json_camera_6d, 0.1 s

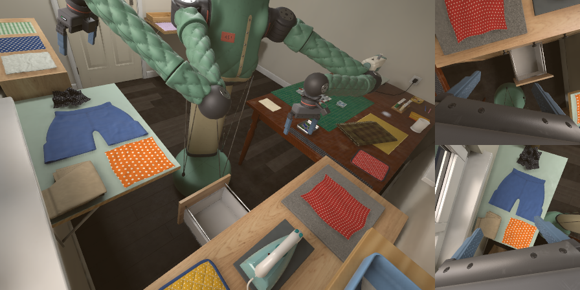R -470 -337 733, -47 55 69, 32 -62 72, 110. L 353 -60 949, -12 83 54, -97 2 -25, 110. Base. Camera 1663, 16 -71 -69
{"right": {"position": [-0.470, -0.337, 0.733], "rotation": [-0.820, -0.562, -0.113, 0.323, -0.615, 0.719], "gripper": 0.110}, "left": {"position": [0.353, -0.060, 0.949], "rotation": [0.217, 0.551, -0.806, -0.968, 0.017, -0.249], "gripper": 0.110}, "base": [0.000, 0.000, 0.000]}

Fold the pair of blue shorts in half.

{"right": {"position": [-0.470, -0.337, 0.734], "rotation": [-0.820, -0.562, -0.112, 0.323, -0.615, 0.719], "gripper": 0.110}, "left": {"position": [0.353, -0.060, 0.949], "rotation": [0.215, 0.550, -0.807, -0.969, 0.016, -0.248], "gripper": 0.110}, "base": [-0.002, -0.011, -0.105]}
